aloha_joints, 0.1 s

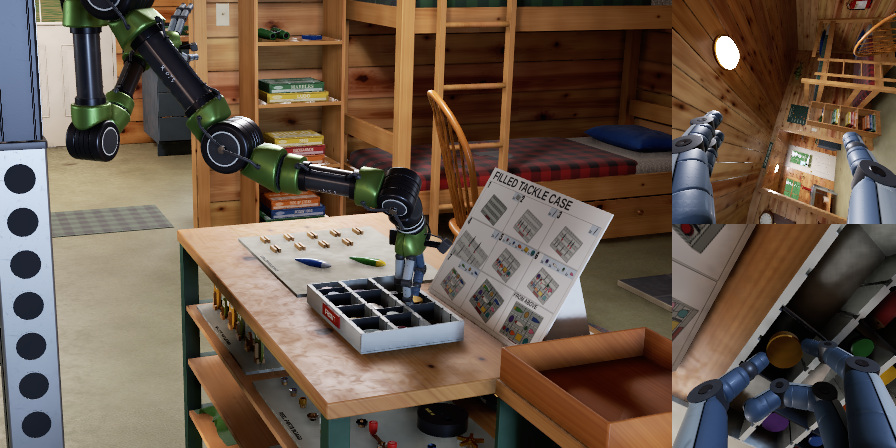R joints 37 33 52 39 -79 94, 590 -524 44, -1 -2 -100, -73 -68 2, 10, tips 0 -25 145, 12 27 147, -12 -22 98. L joints 48 -7 143 0 -70 0, 410 586 478, 64 71 29, 19 22 -96, 126, tips 0 75 145, 12 -74 147, -12 -74 147. Torso joints 731. Base. Camera -249 -2288 718, 35 90 -26, 93 -36 1
[0.845, -0.114, 2.504, 0.008, -1.220, -0.007, 1.00, 0.000, 0.075, 0.145, 0.012, -0.074, 0.147, -0.012, -0.074, 0.147, 0.645, 0.577, 0.900, 0.677, -1.376, 1.644, 0.08, 0.000, -0.025, 0.145, 0.012, 0.027, 0.147, -0.012, -0.022, 0.098, 0.731, 0.000, 0.000, 0.000]

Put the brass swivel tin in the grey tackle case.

[0.845, -0.114, 2.504, 0.008, -1.219, -0.007, 1.00, 0.000, 0.075, 0.145, 0.012, -0.074, 0.147, -0.012, -0.074, 0.147, 0.645, 0.577, 0.901, 0.676, -1.376, 1.644, 0.13, 0.000, -0.030, 0.145, 0.012, 0.029, 0.146, -0.012, -0.022, 0.098, 0.731, 0.000, 0.000, 0.001]
